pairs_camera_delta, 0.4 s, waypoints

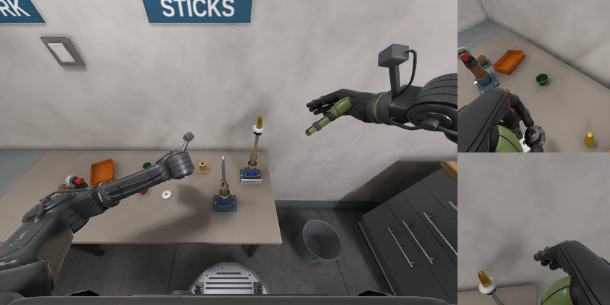R 221 -94 440, -63 31 71, 34 -71 62, 96, tips 15 -12 123, 21 106 124, 4 106 125, -13 107 122, -28 104 102. L -212 79 652, 9 40 91, 97 18 -18, 14, tips 17 -26 107, 17 -65 108, 6 -44 67, -10 -42 60, -21 -41 54. Base. Head 0 49. Camera 674, 0 -66 -75

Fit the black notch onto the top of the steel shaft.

R: position x=+0 y=+0 z=+1 | L: position x=+42 y=-12 z=-71 rotation rx=-0.2 ry=+3.5 rz=+2.8 grip=-14 thumb thumb_x=+0 thumb_y=-2 thumb_z=-2 index index_x=+1 index_y=+5 index_z=-2 middle middle_x=+0 middle_y=-1 middle_z=-2 ring ring_x=+0 ring_y=-1 ring_z=-2 little little_x=+0 little_y=-1 little_z=-2 | base forward=+0 left=+0 turn_left=+0.0 | head pan=+0.1 tilt=+0.0
